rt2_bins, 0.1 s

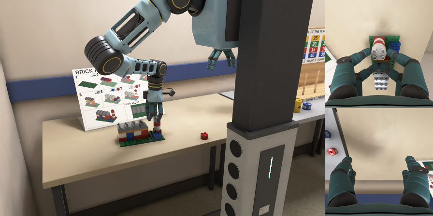R 367 -186 256, 0 0 -100, 0 100 0, 112, tips 19 -66 131, 19 66 131, -19 66 131, -19 -66 131. L 284 229 82, 3 8 -100, -99 14 -2, 31, tips 18 23 130, 19 -24 131, -19 -7 126, -19 8 126. Base. Camera -668 616 510, 85 -39 -35, -42 -91 -2

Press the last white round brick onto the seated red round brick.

0 128 128 128 128 128 128 0 128 128 128 128 128 128 128 128 128 128 128 128 128 128 131 128 128 128 152 128 130 128 128 126 128 128 122 130 128 133 130 128 128 128
